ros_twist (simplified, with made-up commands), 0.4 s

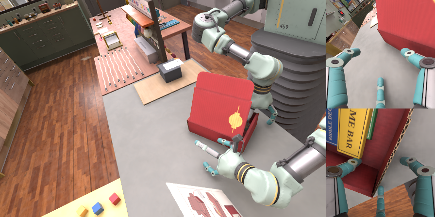R 398 96 26, 14 3 -99, -96 -23 -14, 99, tips 0 -57 146, 50 29 147, -50 29 146. L 645 113 61, 6 -93 -35, -100 -5 -4, 103, tips 0 60 147, 52 -30 147, -51 -30 147. Base. Camera 854 413 650, -22 -70 -68, -85 48 -23

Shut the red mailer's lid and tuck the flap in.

right_twist: {linear: {x: -0.053, y: -0.035, z: 0.034}, angular: {x: 0.00, y: 0.00, z: 0.00}}
right_gripper: {position: 0.100}
right_thumb: {thumb_x: 0.000, thumb_y: 0.000, thumb_z: 0.000}
right_index: {index_x: 0.000, index_y: 0.000, index_z: 0.000}
right_middle: {middle_x: 0.000, middle_y: 0.000, middle_z: 0.000}
left_twist: {linear: {x: 0.000, y: 0.000, z: 0.000}, angular: {x: 0.00, y: 0.00, z: 0.00}}
left_gripper: {position: 0.103}
left_thumb: {thumb_x: 0.000, thumb_y: 0.000, thumb_z: 0.000}
left_index: {index_x: 0.000, index_y: 0.000, index_z: 0.000}
left_middle: {middle_x: 0.000, middle_y: 0.000, middle_z: 0.000}
cmd_vel: {linear: {x: 0.000, y: 0.000}, angular: {z: 0.000}}
